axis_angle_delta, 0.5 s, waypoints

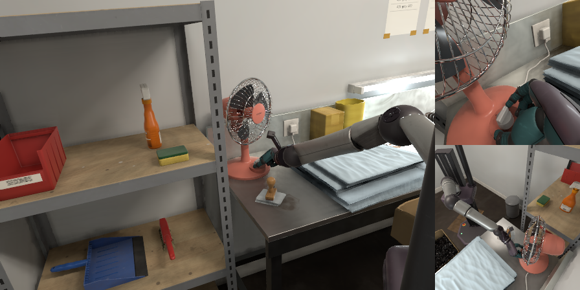R 613 612 852, 4 81 -59, 100 -2 4, 27, tips 15 18 124, 15 76 125, 7 44 74, -9 40 66, -21 39 59. Camera -401 252 1382, 82 44 -38, 44 -89 -8

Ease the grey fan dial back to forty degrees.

position: 0.0 0.0 0.0; rotation: 0.40 0.31 -0.86 0.1; gripper: 1.6; thumb: 0.0 0.8 0.0; index: 0.0 -0.9 0.0; middle: 0.0 0.0 -0.1; ring: 0.0 0.0 0.0; little: 0.0 0.0 0.0
